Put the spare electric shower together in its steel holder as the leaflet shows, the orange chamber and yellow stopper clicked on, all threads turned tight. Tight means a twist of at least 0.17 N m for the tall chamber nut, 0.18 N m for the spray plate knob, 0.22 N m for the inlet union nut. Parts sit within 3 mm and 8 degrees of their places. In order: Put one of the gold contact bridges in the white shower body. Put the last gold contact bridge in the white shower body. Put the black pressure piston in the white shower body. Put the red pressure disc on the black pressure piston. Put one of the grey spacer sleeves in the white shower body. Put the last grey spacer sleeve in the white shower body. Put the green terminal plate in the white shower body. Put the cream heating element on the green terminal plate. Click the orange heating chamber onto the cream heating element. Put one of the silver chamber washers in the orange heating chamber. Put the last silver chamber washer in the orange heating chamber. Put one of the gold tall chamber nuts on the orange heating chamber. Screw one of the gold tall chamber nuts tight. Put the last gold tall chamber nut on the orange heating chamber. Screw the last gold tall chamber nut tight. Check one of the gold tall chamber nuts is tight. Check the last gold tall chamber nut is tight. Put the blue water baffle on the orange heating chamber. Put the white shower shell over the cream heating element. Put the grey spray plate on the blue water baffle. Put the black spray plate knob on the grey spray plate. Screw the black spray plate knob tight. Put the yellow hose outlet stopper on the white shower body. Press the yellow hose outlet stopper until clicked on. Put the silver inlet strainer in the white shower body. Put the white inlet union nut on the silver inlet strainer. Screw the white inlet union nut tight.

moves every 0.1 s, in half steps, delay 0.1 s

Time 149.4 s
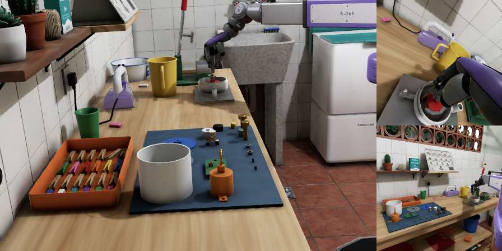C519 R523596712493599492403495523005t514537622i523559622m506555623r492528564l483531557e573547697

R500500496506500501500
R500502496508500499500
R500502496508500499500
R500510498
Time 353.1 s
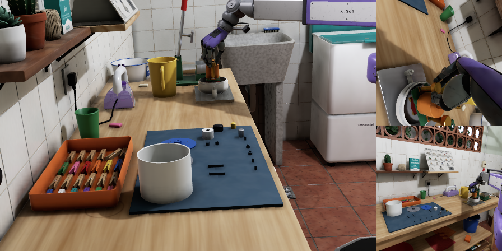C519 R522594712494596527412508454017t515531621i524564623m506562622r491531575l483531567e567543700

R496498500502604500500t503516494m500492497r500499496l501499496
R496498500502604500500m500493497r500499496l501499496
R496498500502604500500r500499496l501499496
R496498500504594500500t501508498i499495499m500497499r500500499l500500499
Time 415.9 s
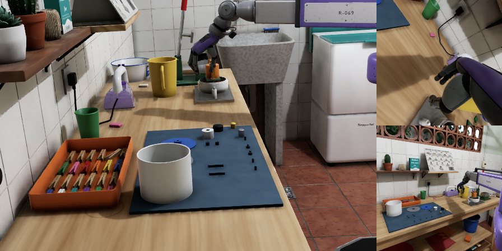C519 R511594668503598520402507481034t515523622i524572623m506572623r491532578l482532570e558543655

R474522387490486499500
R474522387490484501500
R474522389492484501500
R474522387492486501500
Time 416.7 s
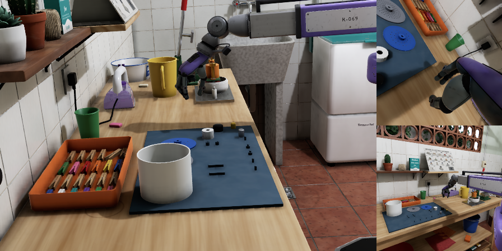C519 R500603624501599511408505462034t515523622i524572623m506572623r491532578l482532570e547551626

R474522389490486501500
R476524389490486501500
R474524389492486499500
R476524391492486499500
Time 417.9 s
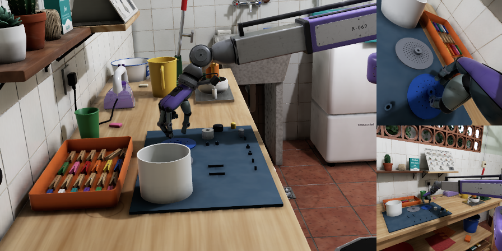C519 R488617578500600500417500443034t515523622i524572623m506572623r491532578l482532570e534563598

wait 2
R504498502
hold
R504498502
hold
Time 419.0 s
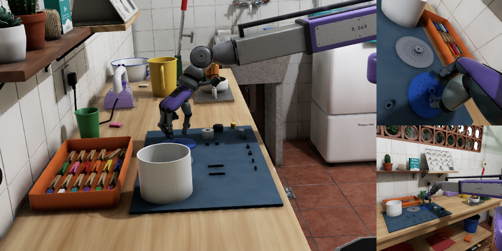C519 R488619578500600500417500444034t515523622i524572623m506572623r491532578l482532570e534565599

R502516500
R502516500
R502516500
R500514502
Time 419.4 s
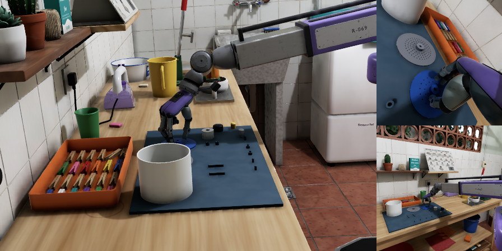C519 R488622578500600500417500444034t515523622i524572623m506572623r491532578l482532570e534568599

hold
hold
R502498500
Rt500504500i500496500m500497500
Rt500505500i500495500m500495500
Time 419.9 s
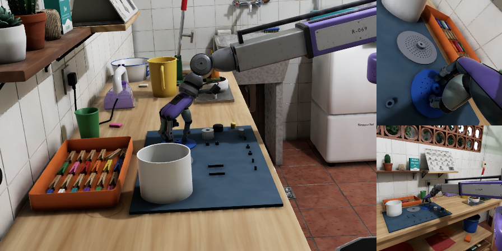C519 R488623578500600500417500444033t515524622i524572623m506572623r491532578l482532570e534569599

Rt500505500i500495500m500495500
Rt500505500i500495500m500495500
Rt500505500i500495500m500495500
Rt500505500i500494500m500495500
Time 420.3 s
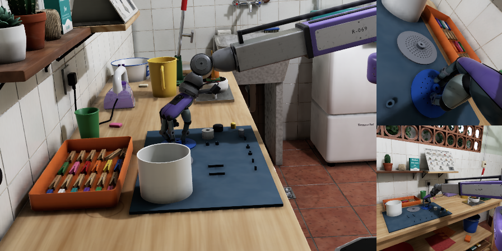C519 R488623578500600500417500444020t515530622i524565623m506565623r491532578l482532570e534569599

Rt500505500i500495499m500495500
Rt500501500i500499500m500499500
Rt501506498i499498500m500497499r500499499l501500500
Rt501512495i499495499m500495497r500499496l501499497
Rt502516494i499492498m500493497l502499496
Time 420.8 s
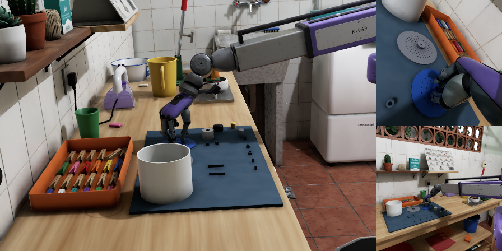C519 R488623578500600500417500444015t515533622i524563623m506563623r492531577l482532569e534569599

Rt501514495m500493497r500499496l502499496
Rt501514495i499491498m500491497r500499496l502500496
Ri498492498r500499496l501499496
Rr500499496l501499496
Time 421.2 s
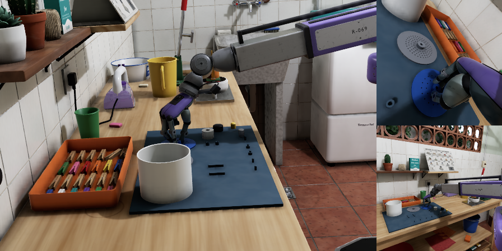C519 R488623578500600500417500444013t515533622i524561623m507562623r492530573l484531563e534569599

Rt502515495m499492497r500499496l501499496
Rr500499496
R502496502r500499496
R503480506r500499496l500501499
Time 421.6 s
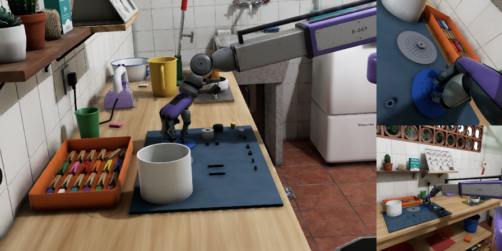C519 R488623578500600500417500444013t514533622i523561623m506562623r492529569l484530559e534569599

R506462517500502500500
R511450545500506500500r500500496l500501499
R518448574500512500500
R521448599500516500500
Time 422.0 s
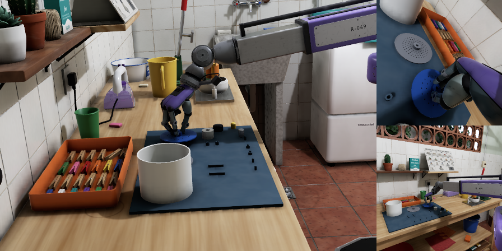C519 R490615586500600500415500447013t514533622i523561623m506562623r492528566l483531557e537562605

R525452607500518500500
R526456611500518500500
R526458613500518500500
R526460611500518498500
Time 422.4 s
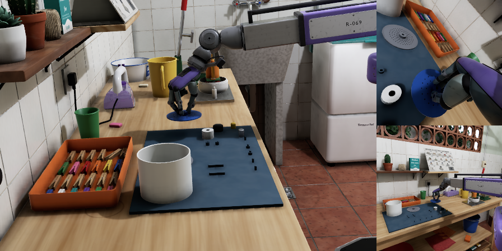C519 R495606608499600499409499458013t514533622i523561623m506562623r492528565l483531557e544554621

R526460613502518498500
R526460613502518500500
R526460613502518500500
R526460613500518500500
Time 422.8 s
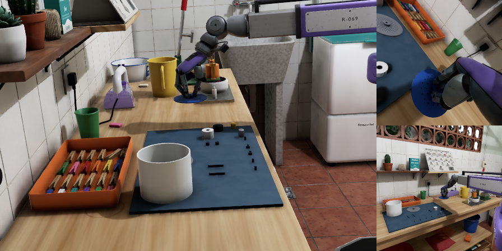C519 R500599630499600500405499469013t514533622i523561623m506562623r492528565l483531557e550548637

R526460611500518498500
R526460613502518500500
R526460611502518500500
R526462611502518500500
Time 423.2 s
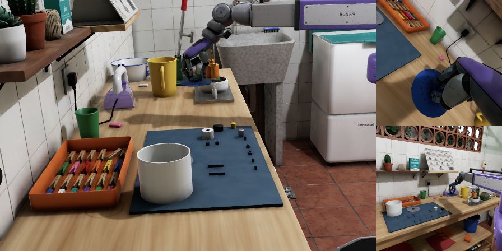C519 R506591652499600500402499481013t514533622i523561623m506562623r492528565l483531557e556542652

R524460611500518500500
R526460611500518500500
R526462609500518500500
R526462611502518498500
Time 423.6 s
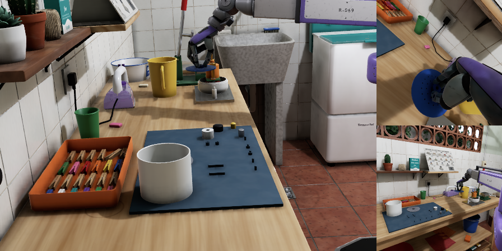C519 R511584674499600499400499493013t514533622i523561623m506562623r492528565l483531557e561535668

R526462611502518498500
R524460613502518500500
R526462611502520500500
R526466613502520500500
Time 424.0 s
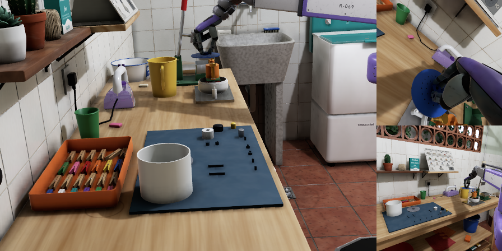C519 R516576696500600500400500506013t514533622i523561623m506562623r492528565l483531557e565529684

R526472613502518500500
R525486607500516500500
R522502595500516500500
R515518564502512500500
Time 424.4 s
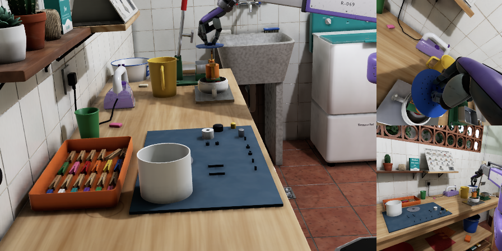C519 R521573716499600499401500516013t514533622i523561623m506562623r492528565l483531557e568526697

R508526533
R505520511502502500500
hold
hold
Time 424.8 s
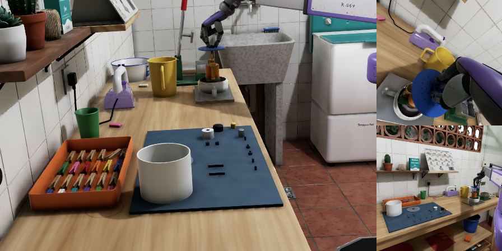C519 R522577723499600500402499520013t514533622i523561623m506562623r492528565l483531557e569530704

hold
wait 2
R498498496
R499500494
hold
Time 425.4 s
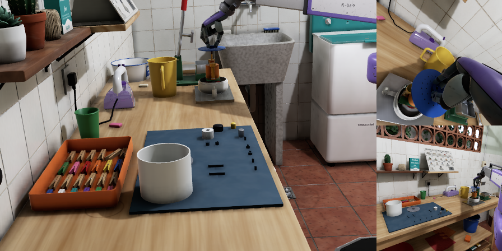C519 R522577722499600500402499520013t514533622i523561623m506562623r492528565l483531557e569530703

R500498498
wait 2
R500506498
R500514498
R500524498
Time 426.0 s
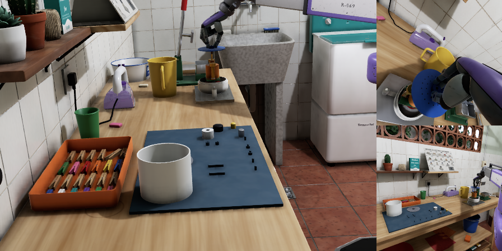C519 R522578722499600500402499520013t514533622i523561623m506562623r492528565l483531557e569531703

R502530498
R502534498
R502536498t503516494i499494498r500501497
R500530500
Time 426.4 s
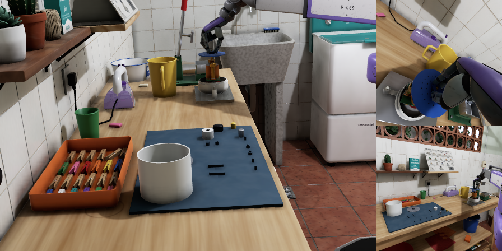C519 R522584722499600500402499520013t514533622i523561623m506562623r492528565l483531557e569535703

R500520500
hold
hold
hold
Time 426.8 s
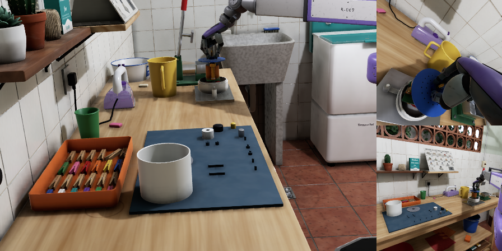C519 R522589722499600500402499520013t515533622i524562622m506562623r493529564l483531557e569539703

Rt502511496i499494499m500494497r499500499l501500500
Rt501504499i500498500m500498499r500500499l501500500
Rt500499500i500500499m500501500r501500500l500500501
Ri500501500r501500500l500500501
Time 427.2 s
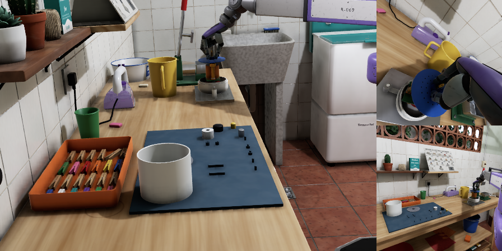C519 R522589722499600500402499520015t515532622i524563623m506563623r493529564l483531556e569539703

Rm500501500r499500500
Rt500499500i500501500m500501500r499500500
Rt500497500i500503500m500503500
Rt500492500i500507500m500507500r500500503l500500503
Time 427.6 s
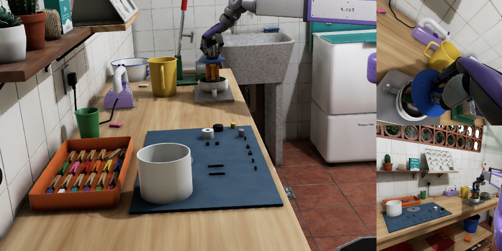C519 R522589722499600500402499520019t515531622i524564623m506565623r493529565l483531557e569539703

Ri500508500m500507500r499501506l500500505
Rl500499507
Ri500501500l500501508
Rr500501503
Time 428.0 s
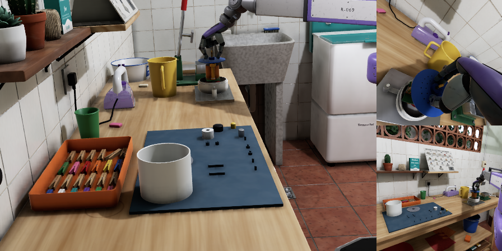C519 R522589722499600500402499520033t515524622i524572623m506572623r492530571l482530564e569539703

Rr500501503
Rr500501503l501501503
Rr499501503l500501502
Rl500501502
Rr500500502l500501502
Rl501501502
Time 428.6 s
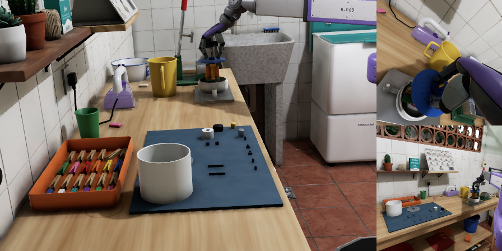C519 R522589722499600500402499520033t515523622i524571623m506572623r491532577l481532569e569539703

R499492492r500500501
R496480483500498500500
R492472459500494500500l500500501
R490474428500490500500
R485482400500486500500
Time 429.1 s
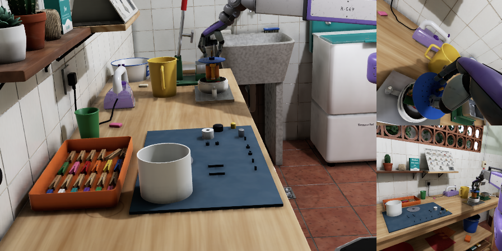C519 R521585717499600500402499518033t515523622i524571623m506572623r491532578l482532570e568536697

R484492388500486498500
R483498383500484498500
R483500381500484500500
R483502381498484500500
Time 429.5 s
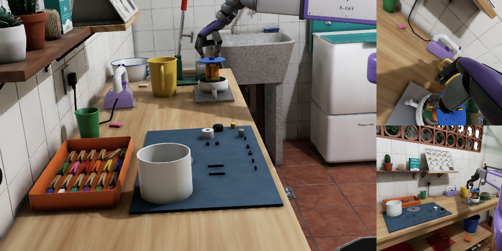C519 R517584696500600501400500508033t515523622i524571623m506572623r491532578l481532570e566535680

R483504379498484500500
R483504381498484500500
R483502381500484500500
R483502383500484500500
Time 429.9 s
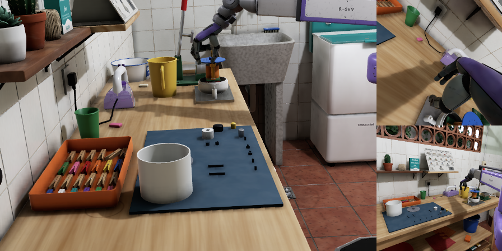C519 R513585672500600501400500497033t515523622i524571623m506572623r491532578l481532570e563536663

R483504383500484500500
R483504381498484500500
R483504383498484500500
R483502383498482500500
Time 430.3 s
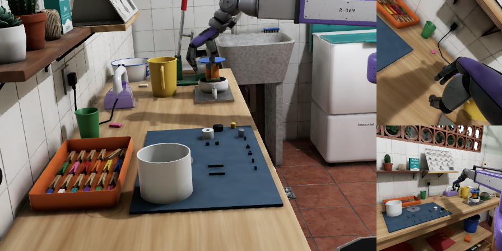C519 R510585652500600501401501488033t515523622i524571623m506572623r491532578l481532570e560537650

R483502383498482500500
R483502381498484500500
R483504383498484500500
R483504383500484500500
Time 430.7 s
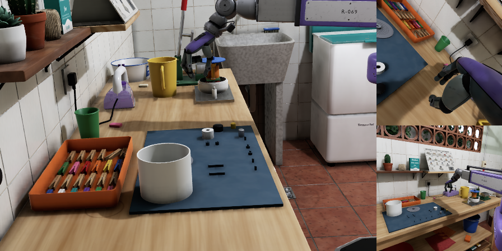C519 R505586626501600501403501475033t515523622i524571623m506572623r491532578l481532570e555537629

R482504385500484500500
R483502383498484500500
R484502386498484500500
R484502386498484502500
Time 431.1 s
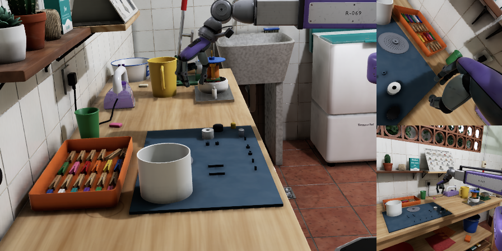C519 R502587606501600501406502466033t515523622i524571623m506572623r491532578l481532570e551538617

R482502385500484502500
R483502383498484500500
R482504385498484500500
R484504386498484500500
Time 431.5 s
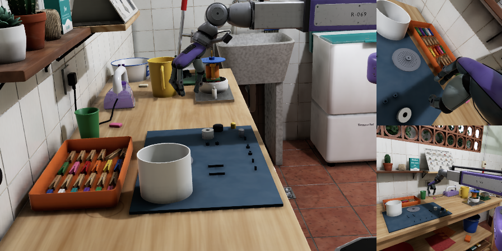C519 R498588580501600501411502455033t515523622i524571623m506572623r491532578l481532570e544539595

R483504383500484500500
R484502386500484500500
R483502383498484500500
R484502386498484500500
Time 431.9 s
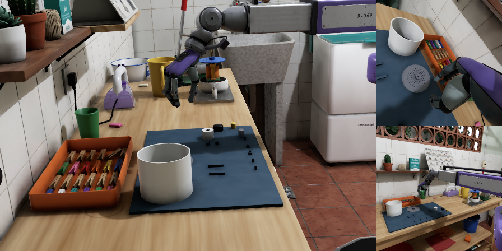C519 R494589557501600502416502445033t515523622i524571623m506572623r491532578l481532570e538539578

R482504385498484500500
R484504386498484500500
R482504385498484500500
R484504386498484502500
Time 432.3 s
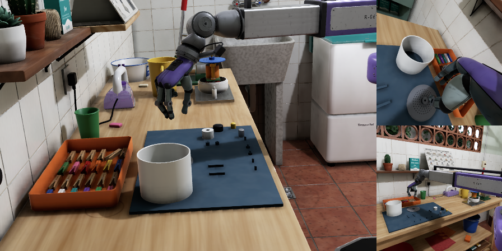C519 R490590537502600502422503437033t515523622i524571623m506572623r491532578l481532570e533540564

R482504385500484502500
R484506390500486500500
R485510398498486500500
R489514418498488500500
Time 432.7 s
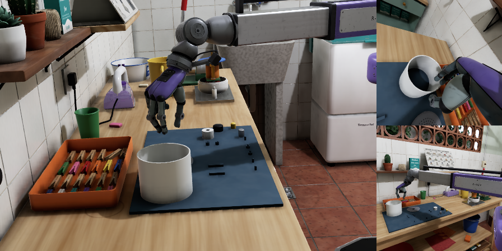C519 R486592511502600503430503429033t515523622i524571623m506572623r491532578l481532570e524542541

R492516445498492502500
R497512470
R499506490
hold
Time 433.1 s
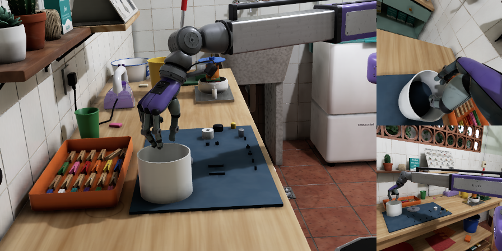C519 R484595501501600502434502425033t515523622i524571623m506572623r491532578l481532570e522544534

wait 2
R502498502
hold
R504498504
hold
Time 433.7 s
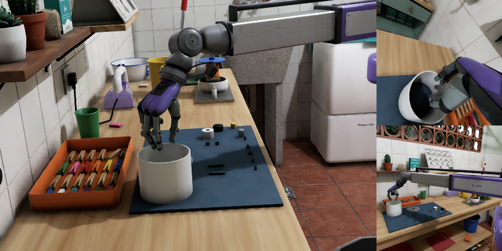C519 R484595501501600502434502425033t515523622i524571623m506572623r491532578l481532570e522544534

R504498504
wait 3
Ri500502500
Rt499490502i500514499m500506500r500501503
Rt499469502i499535493m500520499r498511519l499503509
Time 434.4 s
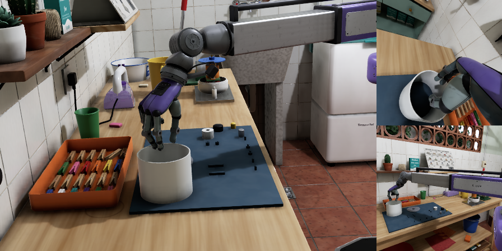C519 R485595501501600502434502425034t515523622i524572623m506572623r491532578l481532570e522544535

Rt500452492i498548483m499543491r495547536l493526529
Rt500453482i497540481m498547484r495579526l488566526
Rt499470483m498538482r496584502l488582499
Rt500486489i499511490m499519487r501556485l491561481
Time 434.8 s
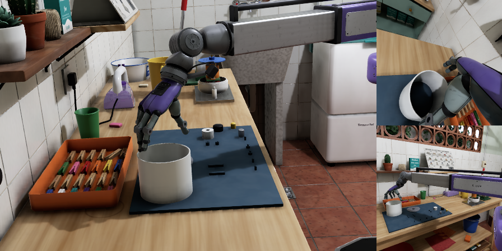C519 R485595501501600502434502425093t512473614i521625604m504624609r486607613l470593601e522544535

Rm500508493r502525487l498530477
Rt503495495r502508494
Rt501498497l501504494
hold
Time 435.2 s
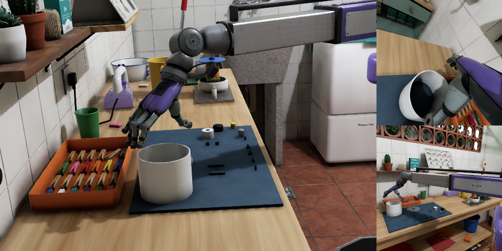C519 R485595501501600502434502425093t515463606i521630599m504632602r487632600l468623579e522544535

R500500504
R500512504
R500524504
R500534502
R500534502
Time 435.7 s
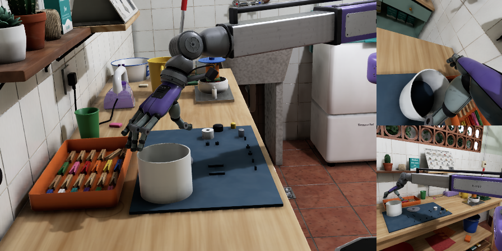C519 R484599501501600502434502425093t515463605i521630599m504632602r488632600l468624577e522548535

R500530502
R500522502
hold
hold
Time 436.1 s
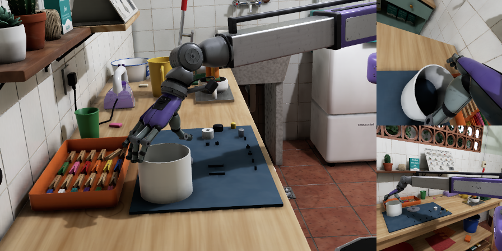C519 R484605501501600502434502425093t515463605i521630599m504632602r488632600l468624577e522552535

Rt500501500i500500501m500499501r500499501l501499501
R502498502t500504502i500496504m500496504r500495504l502497504
Rt500505503i500495504m500495505r500495505
Rt501506504i500495505r500495505
Rt501505504i500496504m500496504r500495504l501498502
